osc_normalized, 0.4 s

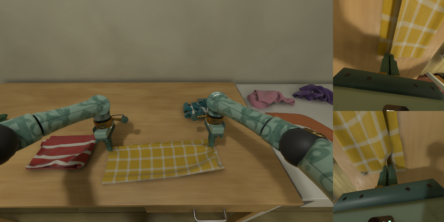R 508 -205 827, -30 -2 -95, 95 4 -30, 3. L 484 255 829, -29 -2 -96, -95 -6 29, 2. Base. Head 0 45. Camera 137 0 1409, 71 0 -71, 0 -100 0

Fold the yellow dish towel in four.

[-0.005, -0.005, 0.014, 0.001, -0.013, -0.001, 0.89, 0.003, -0.003, 0.005, 0.000, -0.021, 0.000, 0.95, 0.000, 0.000, 0.000, 0.000, 0.000]
